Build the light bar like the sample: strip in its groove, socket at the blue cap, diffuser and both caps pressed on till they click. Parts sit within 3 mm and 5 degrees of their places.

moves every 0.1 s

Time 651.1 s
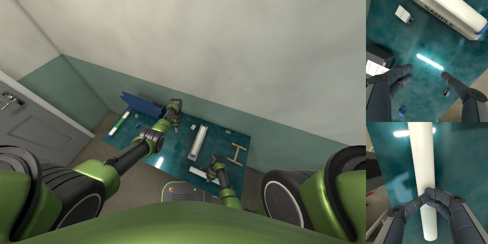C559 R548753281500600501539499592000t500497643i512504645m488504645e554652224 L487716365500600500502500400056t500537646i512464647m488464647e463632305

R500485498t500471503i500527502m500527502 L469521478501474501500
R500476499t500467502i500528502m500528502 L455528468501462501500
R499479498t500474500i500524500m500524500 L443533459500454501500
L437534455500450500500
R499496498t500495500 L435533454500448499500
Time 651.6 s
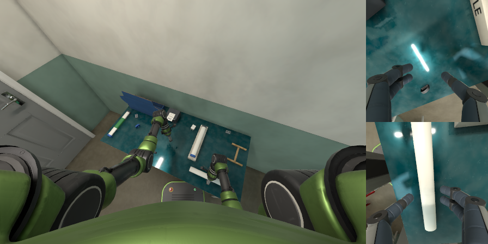C559 R548747281500600500539500592054t500464645i512535646m488534647e554651220 L465729350499600500560501420056t500537646i512464647m488464647e449646285

Rm500503500 L435533454500447499500
Ri500501500 L438532455500449499500
L442530458501452500500
L454524466501462500500
L468517475501473501500
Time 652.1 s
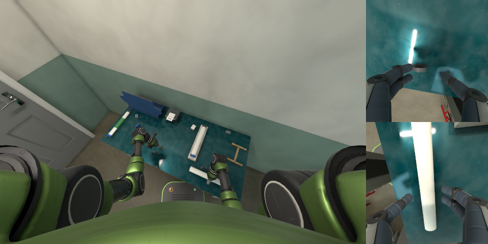C559 R548747281500600500539500592056t500462646i512537646m488536647e554652220 L441742332501600500597499478056t500537646i512464647m488464647e441654260

L482509486500485501500
R500500500
hold
hold
hold
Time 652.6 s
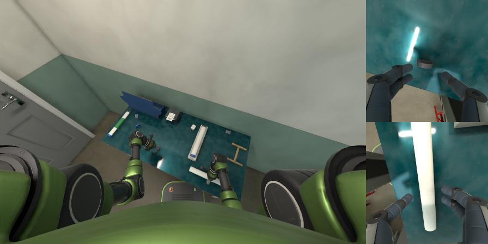C559 R548747281500600500539500592057t500462646i512537646m488536647e554652220 L438744330500600499599500487056t500537646i512464647m488464647e441654256

hold
hold
hold
L498505498501498500500
L497513496501496500500
L495525494500493500500
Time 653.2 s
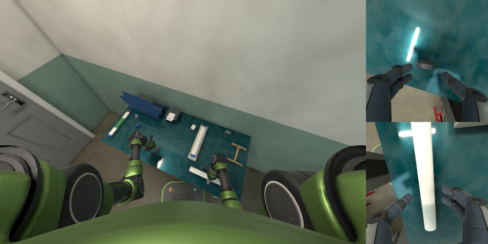C559 R548747281500600500539500592057t500462646i512537646m488536647e554652220 L437745330500600500599500489056t500537646i512464647m488464647e441654256

L494533493500492500500
L495533495
L498528496
L500518499
L500511499
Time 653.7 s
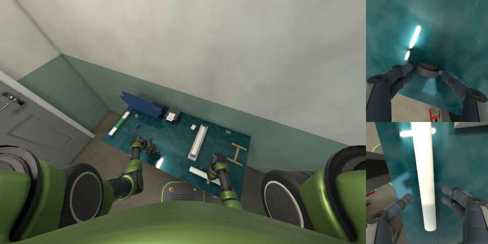C559 R548747281500600500539500592057t500462646i512537646m488536647e555652220 L436758328500600500600500496056t500537646i512464647m488464647e439654261

hold
hold
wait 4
L501499499
hold
hold
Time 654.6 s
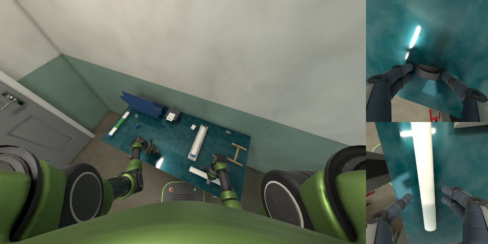C559 R548747281500600500539500592057t500462646i512537646m488536647e554652220 L436759328500600500600500496056t500537646i512464647m488464647e439653262

hold
Lt500490500i500508500m500508500
Lt500491502i500506502m500506502
Lt500490501i500506502m500506502
Lt500489501i500506502m500506502
Lt500488499i500508501m500508501
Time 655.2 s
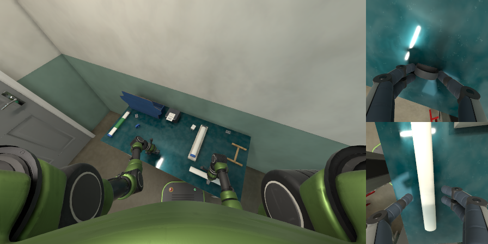C559 R548747281500600500539500592057t500462646i512537646m488536647e554652220 L436759328500600500600500496040t500527647i512469649m488470649e439653262

Lt500487499m500508500
Lt500486497i500509500m500510499
Lt500488498i500511500m500510499
Li500512499m500510499
Li500513499m500510499
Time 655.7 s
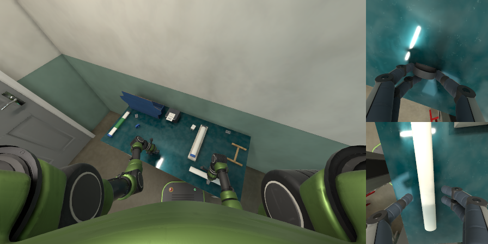C559 R548747281500600500539500592057t500462646i512537646m488536647e554652220 L436759328500600500600500495030t500523648i512467651m488484648e439653262

Li500513498m500508498
hold
hold
R501495510500506500500 L499496499
R502489522500515500500 L499490498
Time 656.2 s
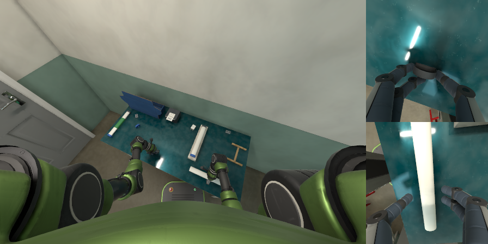C559 R548746282500600500541500591057t500462646i512537646m488536647e554652221 L436758328500600500600500495026t500523648i512467651m488491646e439654261

R504480543500528500500 L500478499
R505473557500537500500 L503467498
R506474555500536500500 L518460496500504500500
R505480542500528500500 L537460492500509500500
R503488523500517500500 L559470489500515500500
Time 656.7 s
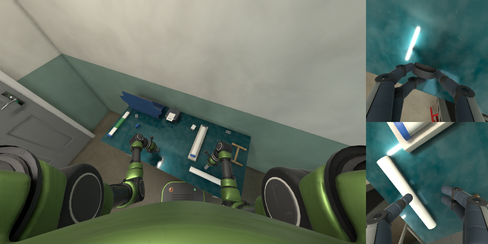C559 R550737302501600500577500564057t500462646i512537646m488536647e553654232 L441745327500600500600500491026t500522648i512466651m488492646e443655252

L573482485500519499500
L578488484500520499500
L575490485500519499500
L561490488500516499500
L543492492500511499500
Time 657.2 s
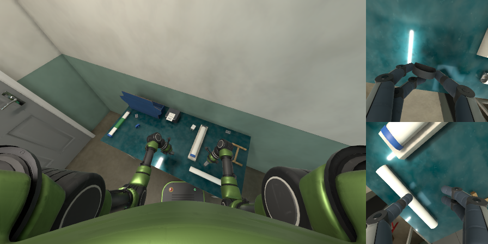C559 R550736305501600500581500559057t500462646i512537646m488536647e553654234 L469739322499600500594501467026t500522648i512466651m488492646e444655247

L524495495500506498500
hold
L503499498500501499500
hold
hold
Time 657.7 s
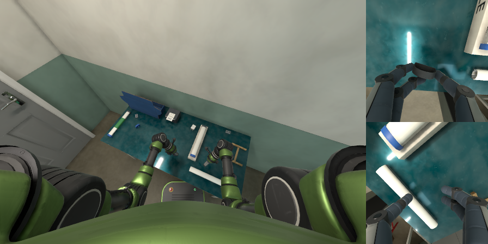C559 R550736304501600500581500559057t500462646i512537646m488536647e553654233 L477738321501600500592499460026t500522648i512466651m488492646e445655247

hold
L500500500 B501501501
B504506502
B508513505
B513520508
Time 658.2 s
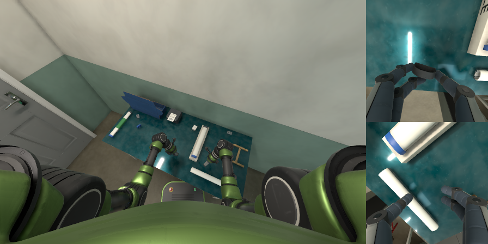C559 R549736305500600500581500559057t500462646i512537646m488536647e552654234 L476738321500600500592500460026t500522648i512466651m488492646e444655248

B517526511
B521531513
B524537516
B527542518
B530547520
